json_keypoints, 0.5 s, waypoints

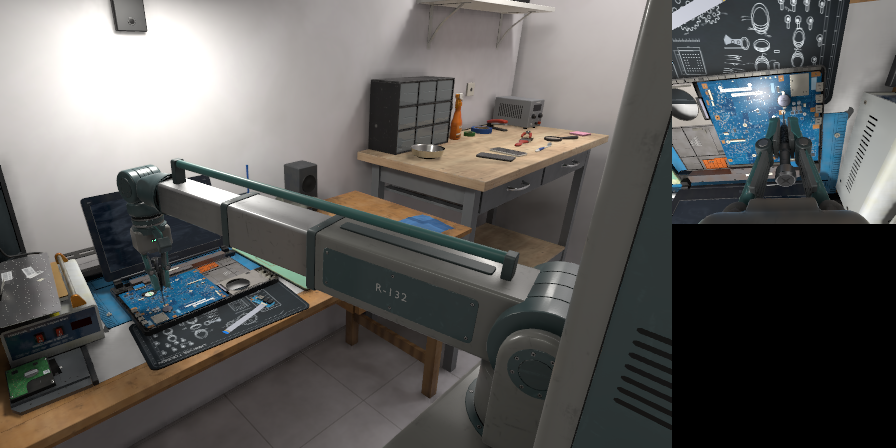R 809 166 84, -5 -1 -100, 5 100 -1, 9. Base. Camera -76 458 576, 67 -63 -38, -68 -73 1
{"arm": {"points": [814.8, 166.5, 204.2, 808.1, 151.0, 84.5, 809.6, 180.4, 84.2]}, "base": [0.0, 0.0, 0.000]}

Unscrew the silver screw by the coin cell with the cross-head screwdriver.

{"arm": {"points": [814.1, 169.3, 196.2, 811.1, 159.1, 76.3, 804.2, 178.1, 76.5]}}
